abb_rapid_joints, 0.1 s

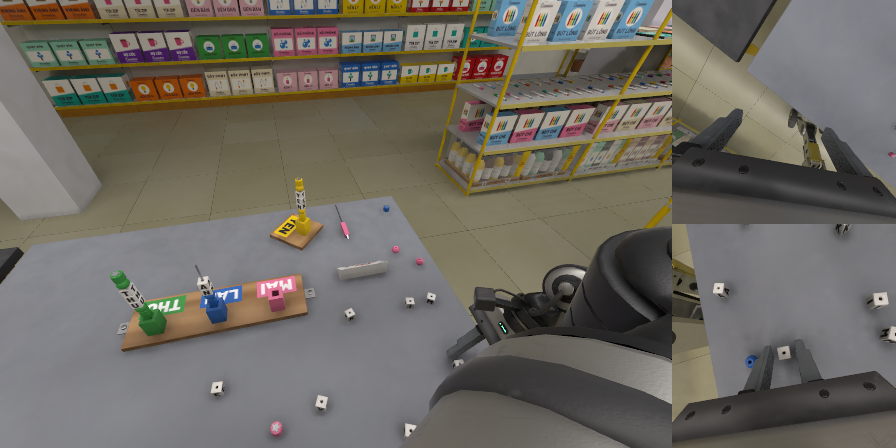R joints 80 130 -131 132 -83 36 -77, 138 -347 18, 26 43 -87, 86 -52 0, 30. L joints 99 78 -93 110 -86 95 -147, 385 371 203, 0 0 -100, 0 -100 0, 110. Torso joints 469. Base. Camera 106 -54 501, 59 -48 -65, -63 -78 0
T_ROB_R: MoveAbsJ [80.1,130.3,-131.5,131.5,-83.2,36.2,-77.5], vmax, fine, tool0;
T_ROB_R: g_MoveTo 30.2;
T_ROB_L: MoveAbsJ [98.8,77.6,-92.5,110.0,-86.1,95.0,-147.4], vmax, fine, tool0;
T_ROB_L: g_MoveTo 110.0;
Set_torso [468.9];
Set_base [0.0,0.0,0.0];

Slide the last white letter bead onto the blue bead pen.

T_ROB_R: MoveAbsJ [79.2,129.9,-131.0,131.6,-83.0,35.6,-77.4], vmax, fine, tool0;
T_ROB_L: MoveAbsJ [99.0,77.6,-92.4,110.0,-86.0,95.3,-147.3], vmax, fine, tool0;
Set_torso [466.9];
